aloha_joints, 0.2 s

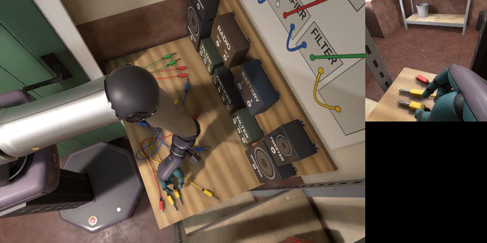R joints 8 77 0 82 138 -66 37, 418 -214 37, 4 -65 -76, -100 -5 0, 10, tips 15 29 125, 15 65 126, 6 43 74, -10 40 66, -22 39 59. Torso joints 840. Base. Camera 404 -233 892, 15 27 -95, 92 -38 4
[0.132, 1.343, -0.006, 1.432, 2.408, -1.160, 0.645, 0.11, 0.015, 0.029, 0.125, 0.015, 0.065, 0.126, 0.006, 0.043, 0.074, -0.010, 0.040, 0.066, -0.022, 0.039, 0.059, 0.840, 0.000, 0.000, 0.000]

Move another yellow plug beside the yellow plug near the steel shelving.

[0.142, 1.389, -0.016, 1.405, 2.396, -1.129, 0.638, 0.10, 0.015, 0.029, 0.124, 0.015, 0.065, 0.126, 0.007, 0.044, 0.074, -0.010, 0.040, 0.066, -0.021, 0.039, 0.059, 0.840, 0.000, 0.000, 0.000]
